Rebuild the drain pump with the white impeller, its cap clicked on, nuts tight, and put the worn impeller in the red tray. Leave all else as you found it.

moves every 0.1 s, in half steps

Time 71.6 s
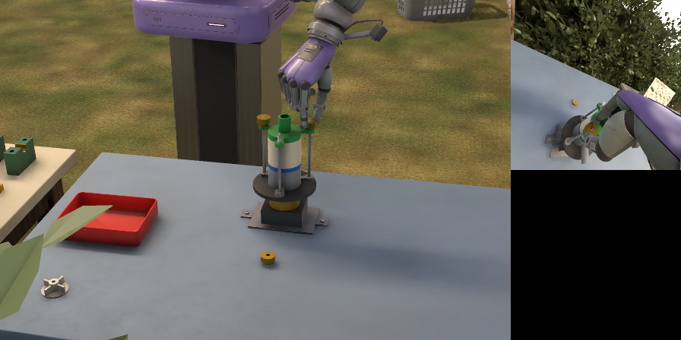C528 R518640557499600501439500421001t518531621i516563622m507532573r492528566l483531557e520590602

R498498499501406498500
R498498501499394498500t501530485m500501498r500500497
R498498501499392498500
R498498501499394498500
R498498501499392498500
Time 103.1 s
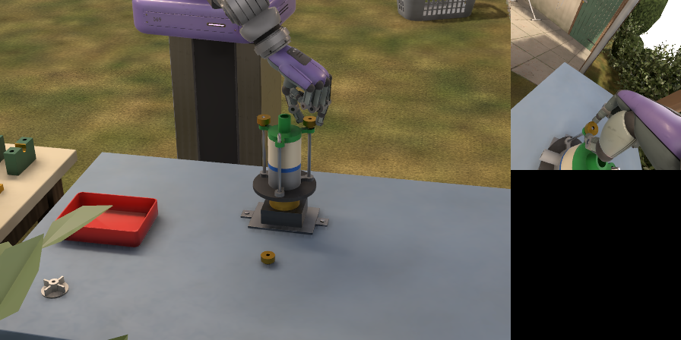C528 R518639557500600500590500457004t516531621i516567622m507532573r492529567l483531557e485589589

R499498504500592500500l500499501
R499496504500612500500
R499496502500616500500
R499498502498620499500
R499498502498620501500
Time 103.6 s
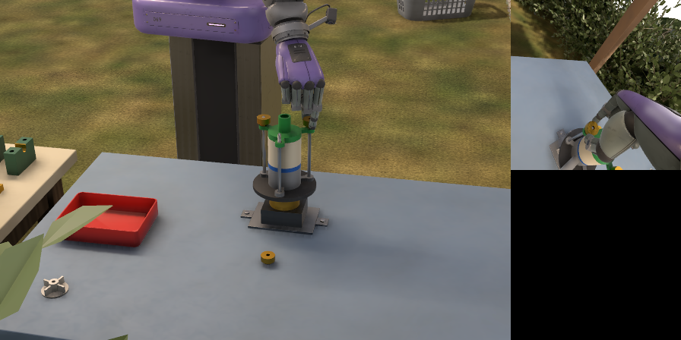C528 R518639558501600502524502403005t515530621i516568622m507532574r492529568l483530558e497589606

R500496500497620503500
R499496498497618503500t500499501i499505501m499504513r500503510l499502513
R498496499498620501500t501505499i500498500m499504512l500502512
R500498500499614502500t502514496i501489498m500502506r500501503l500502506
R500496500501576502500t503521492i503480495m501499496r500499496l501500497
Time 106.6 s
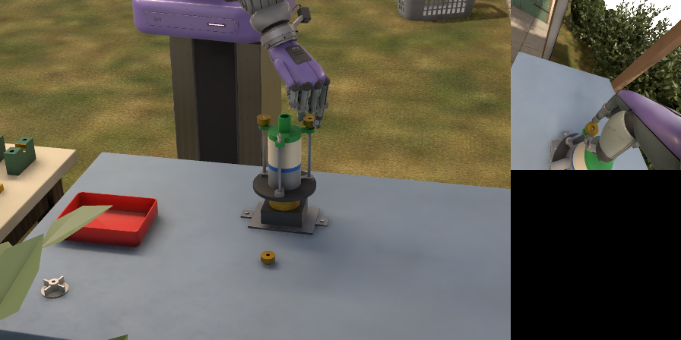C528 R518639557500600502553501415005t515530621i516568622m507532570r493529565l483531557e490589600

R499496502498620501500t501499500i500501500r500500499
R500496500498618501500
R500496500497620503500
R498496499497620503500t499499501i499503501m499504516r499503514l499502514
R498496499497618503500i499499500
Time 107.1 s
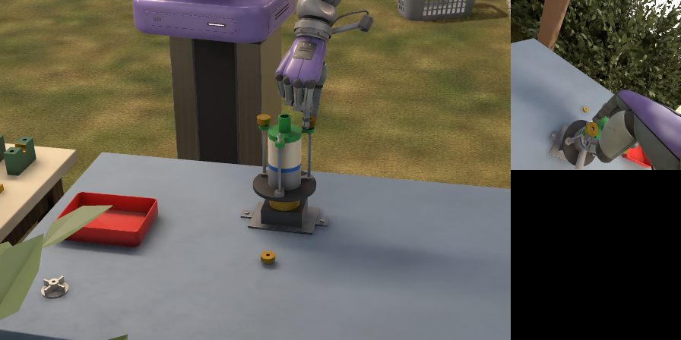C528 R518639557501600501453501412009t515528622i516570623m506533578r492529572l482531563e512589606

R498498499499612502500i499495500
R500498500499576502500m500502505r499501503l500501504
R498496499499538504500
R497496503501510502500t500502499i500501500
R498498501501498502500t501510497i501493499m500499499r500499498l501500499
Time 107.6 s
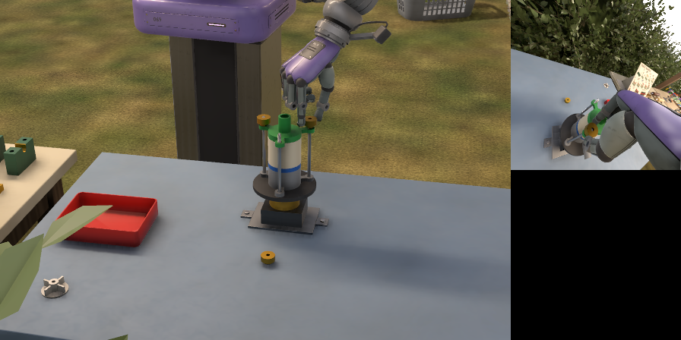C528 R518639557500600500419500442008t515528622i515566623m506536587r491531578l482532570e525589598

R498498501500490500500t502518494i502484496m500498496r500499496l501499496
R498498501500478500500t503524491i504478494l502499496
R498496501500442500500m501498496r500499496l502499496
R498494499500406500500i503479494m501498496r500499496l502500496
R498494501499388498500m500498496r500499496l501499496
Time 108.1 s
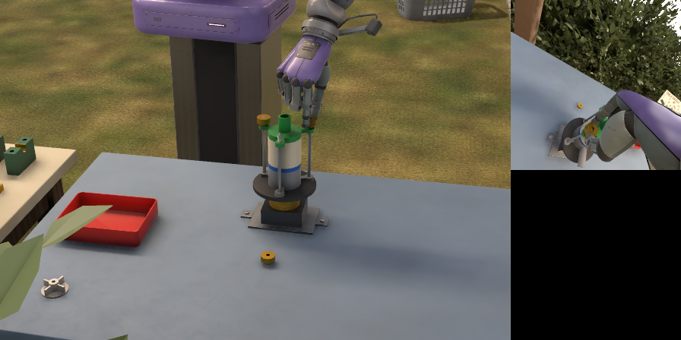C528 R518639557499600501456501410003t515530622i516563622m507533581r491530573l483531564e517589604

R498492501499382498500m500499496r500499496l501499496
R498492501499382498500m500499496r500499496l500499496
R498490501499382498500m500499496r500499496
R497490503499382498500m500499496r500499496l500500498
R497492503499382498500m500499496r500500496l501501498
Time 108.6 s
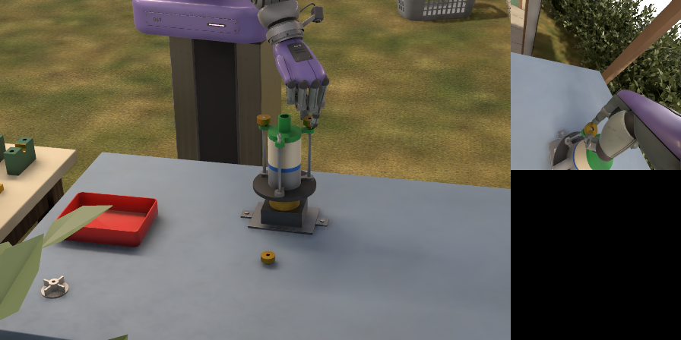C528 R518638557499600500555501416002t515531622i516563622m507532575r492528568l483530559e493588604

R497492503501382498500r500500496
R498494501501388496500m500500497r500500496l500501499
R498494501501426496500
hold
Rm500501498r500501497
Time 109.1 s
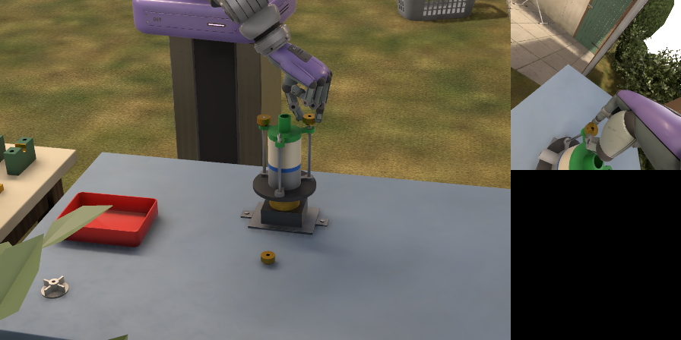C528 R518638557500600499594500466002t515531622i515564622m507532572r492528565l483531557e484588588

hold
hold
R498490501t503520492i503480494m500500499
R498480501
R497472503t503519493i503482495r500500499
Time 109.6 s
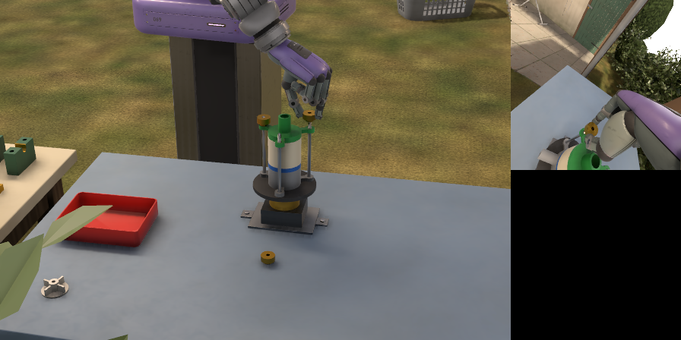C528 R518636557500600500594500465002t515531622i515564622m507532570r492529564l483531556e484587588

R495468505t503518493
R479464509500502500500
R457460513500506500500
R429470524500508500500
R411486532500508500500
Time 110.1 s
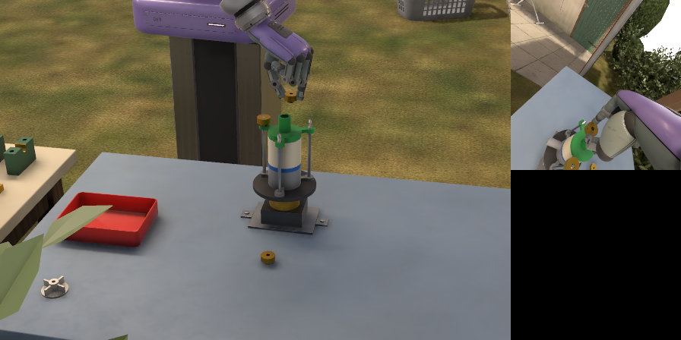C528 R508628561500600500592500462002t515531621i516564622m507532570r492529564l483531556e478580592

R402508534500508500500
R404528532500508500500t502517494i502483495
R411548530502510501500
R418564526501510502500
R430578522499510502500
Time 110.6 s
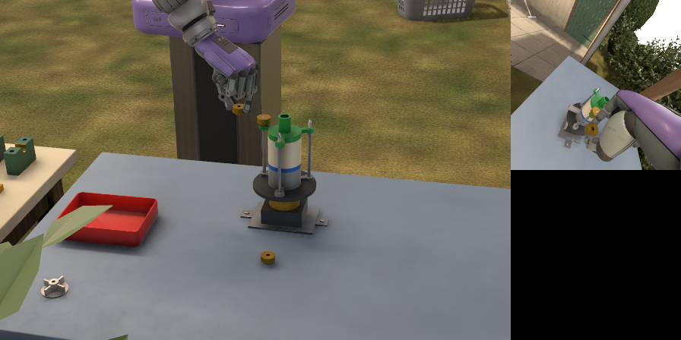C528 R485639568500600500589500454002t514531622i515564622m507532570r492529564l483531556e459587602

R441586519499508502500
R454590517500508500500
R463596513500508500500
R470600511499510502500
R479600509499510502500
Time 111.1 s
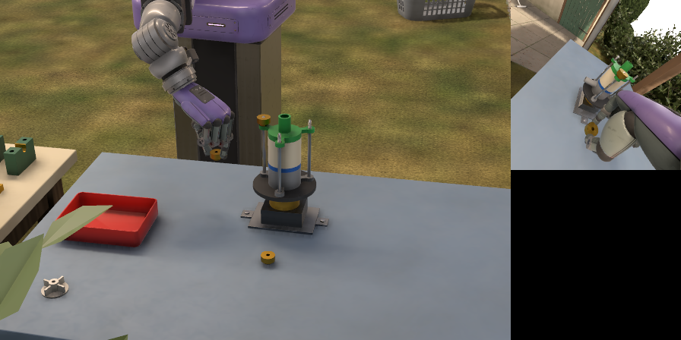C528 R475664571500600500585500447002t514531622i515564622m507532570r492529564l483531556e450607607

R486596507499508502500
R491586504500508500500
R495568503
R497548503
R499524502t504517494
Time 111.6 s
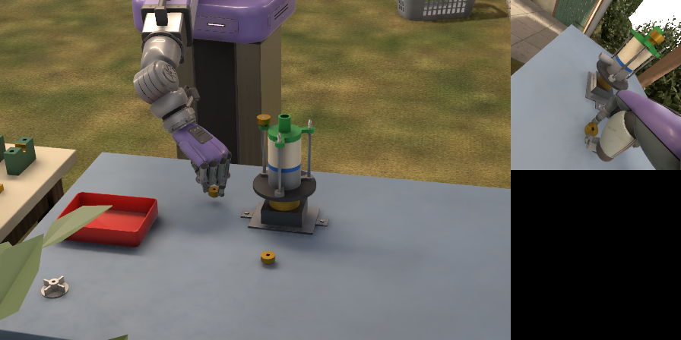C528 R474683571500600500583500444002t514531622i515564622m507532570r492529564l483531556e449624608

hold
hold
hold
hold
R498502501498502499500
R498506501
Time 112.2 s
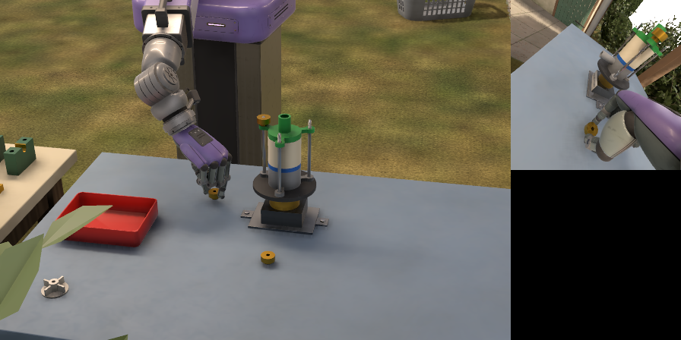C528 R474683571500600499582500443003t516531622i516564622m507532570r492529564l483531556e449625608

R497510503
R497508503
R498504501
Rt502513496i502487497
Rt500505499i500496499r500500499l501500500
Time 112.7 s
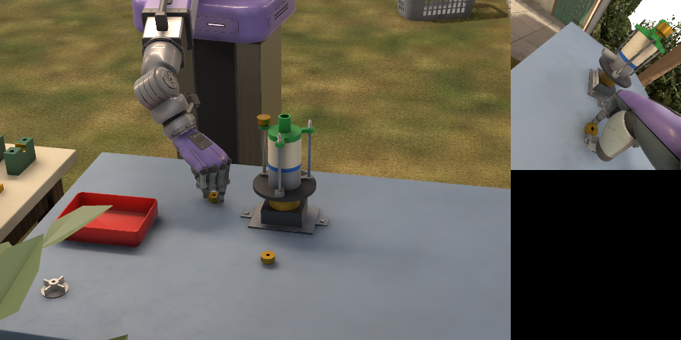C528 R473685571500600499582499443003t516531622i516564622m507532570r492529564l483531556e449627608

R499498502t500499500i500501500r500500501l501500500
Rr499500500l499500500
Rt500499500r500500499l499500500
Ri500501500r500500499
Rt500497500i500503500l501500500
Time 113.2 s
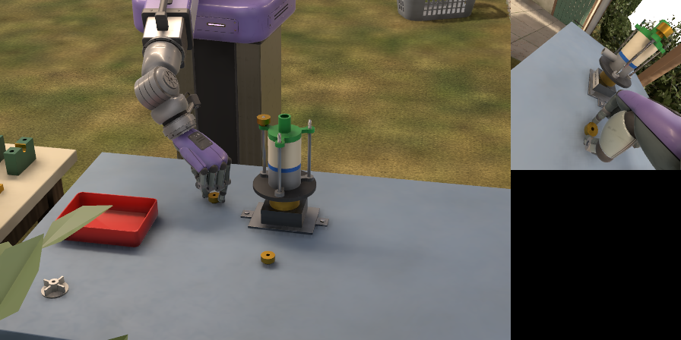C528 R474685571500600499582499443006t515528622i515566622m507532570r492529564l482531556e449627608

Rt501492499i500508500m500500504r500500503l501500504
Rt500493500m500501507r500499506l501499507
Rm500502512r499501509l500499508
Rl500500506
Rm499502506l500501504
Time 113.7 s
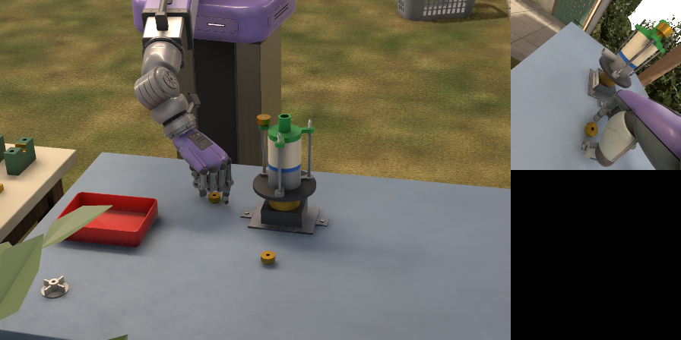C528 R474685571500600499582499443018t515521622i515574622m507534581r492529573l482530564e449627608

Rm499502504r500501503
Rr500501503l500501502
Rm500501503r500501503l500501502
Rm500501503r500501503l500501505
R498486501
R498462501
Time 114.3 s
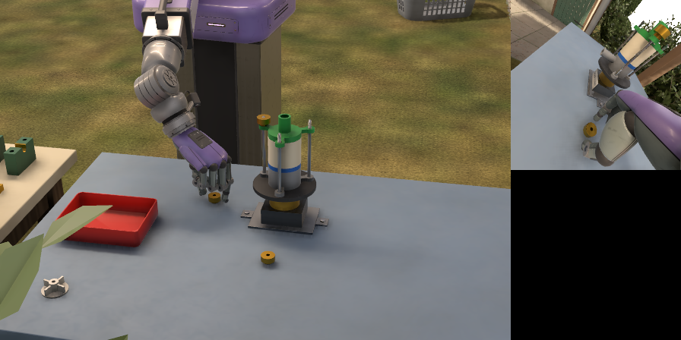C528 R473684571500600499582499443019t515521622i516574622m506536586r492531578l482532570e449626608

R500432500
R503408495
R509396488
R516392479
R519400476501506498500
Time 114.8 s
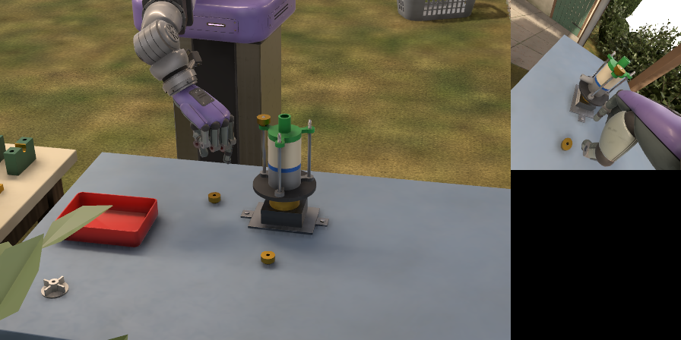C528 R476660568500600499582499443019t515521622i516574622m506536587r492531579l482532570e451608607

R519418476501516498500
R518438480500534500500
R515456483500554500500
R514464487500570500500
R512466487498576499500
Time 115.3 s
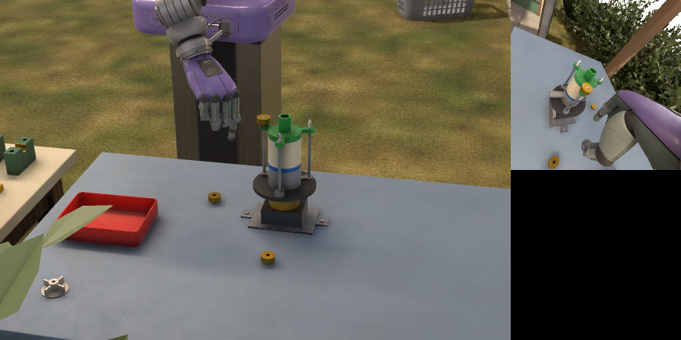C528 R480646563500600500551500414019t515521622i516574622m506536587r492531579l482532570e460595610

R514466487498576499500
R516468488498576501500
R516468488499578502500
R516468488499578502500
R518468488500578500500
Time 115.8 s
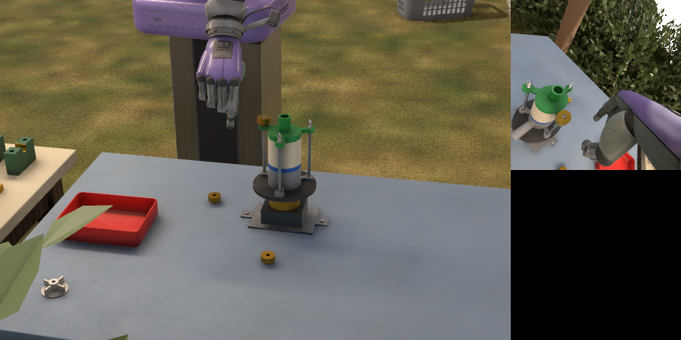C528 R485638560500600500485500401019t515521622i516574622m506536587r492531579l482532570e477589613

R519470491500578500500
R521470491499578502500
R523472492499578502500
R526474495501578502500
R527476499502576501500
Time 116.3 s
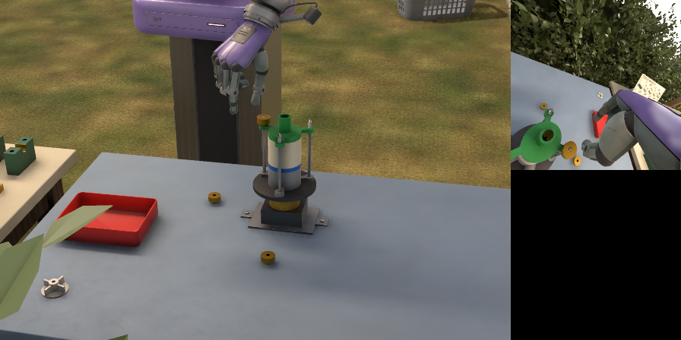C528 R491631558500600500426500433019t515521622i516574622m506536587r492531579l482532570e497583604

R529480506502578501500
R530488512502578501500
R526498517502576501500
R519510522502572501500
R511516520504562501500
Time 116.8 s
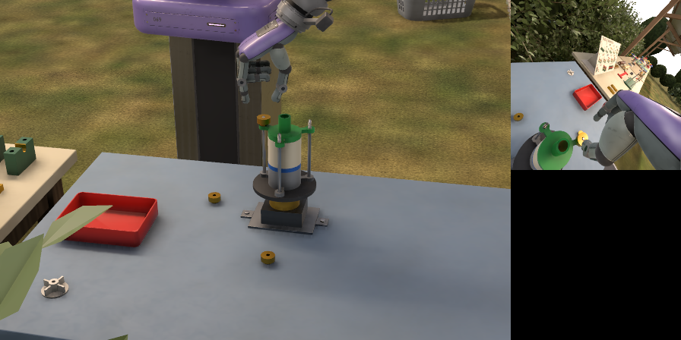C528 R497630561500600499400500493019t515521622i516574622m506536587r492531579l482532570e512581591

R505518512504546499500
R500512506502528499500
R499506504502512501500
R499500502
hold
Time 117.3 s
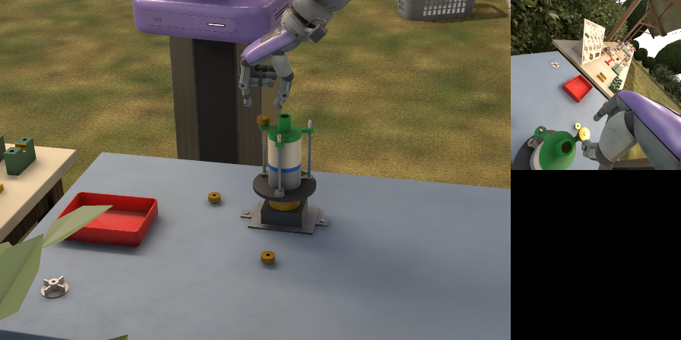C528 R498633562499600500401499510019t515521622i516574622m506536587r492531579l482532570e515584585

hold
hold
R498512501499500498500
R498524499
R498528499
R499524502
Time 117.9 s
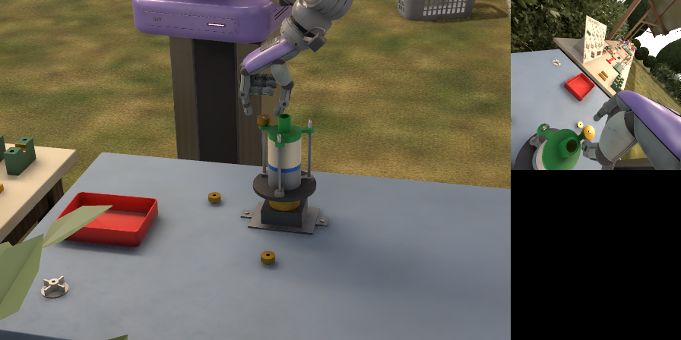C528 R498637562500600500401500510019t515521622i516574622m506536587r492531579l482532570e514587585

R499518502
R499512502
R498506501
hold
hold
Rt500504500
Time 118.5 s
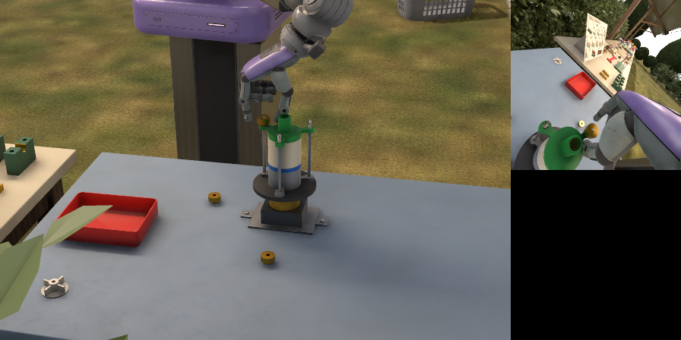C528 R498640562500600500400500510019t515521622i516574622m506536587r492531579l482532570e514589585

Rt500507500i500496501
Rt500510500i500492500
Rt500510500i500491500
Rt500504500
Rt500498500
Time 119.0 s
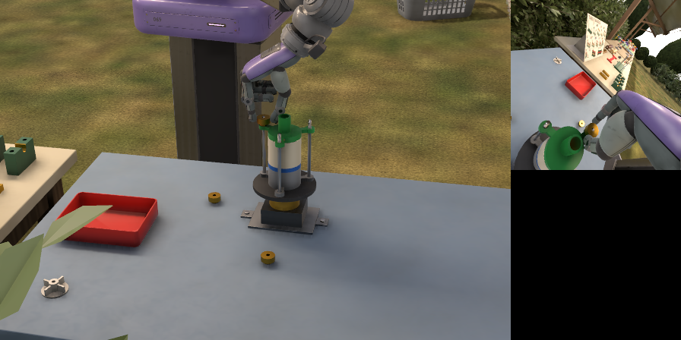C528 R498640562500600500400500510007t515529623i516566623m506536587r492531579l482532570e514589585

Rt500501499i500501500
Rt501515495i501488498m500499498r500499497l500500499
Rt503528489i504476493m500498496r500499496l501499497
Rt505536483i506467487m500498496l501499496
Rm500498496r500499496l502499496
Rt505535483i505467486m501498496r500499496l502500496
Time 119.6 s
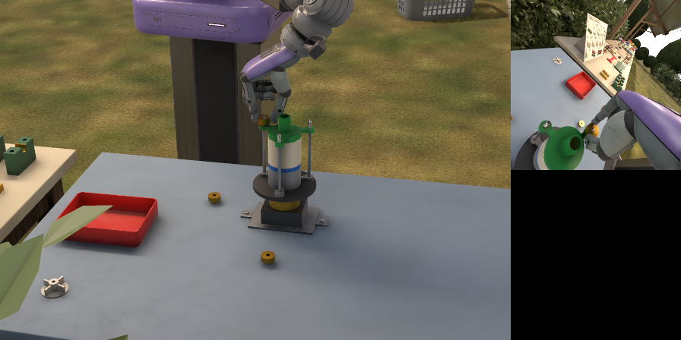C528 R498640562500600500400500510003t515530622i516562622m506534582r492530575l483531566e514590585

Rm501499496r500499496l501500496
Ri506469487m500499496r500499496l501499496
Rt505532485i505471489m500499496r500499496l500499496
Rt504528488i504476492m500499496r500499496
R499498502500492500500t504527489i504478493m500499496r500499496l500500498
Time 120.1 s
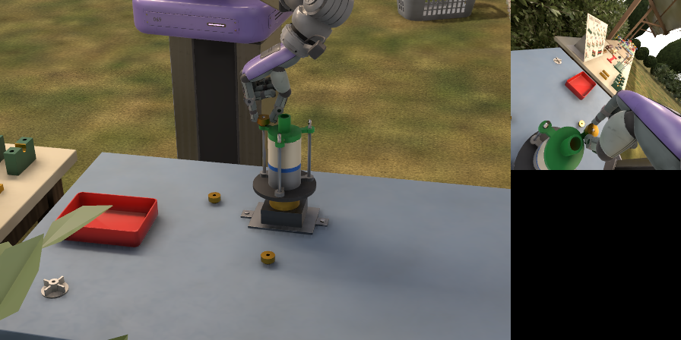C528 R498640562500600500400500510002t515530622i516563622m507532576r492529570l484530560e514589585

R498498501500482500500t504525491i503480494m500499496r500499496l500501498
R498498501500466500500t503522492i502481495m500500496r500500496
R498498501500448500500t503521493i501482495l500501499
R498498501500424500500t502519493i502484496m500501498r500500497
R498498501498404499500i502485496m500501498r500500497
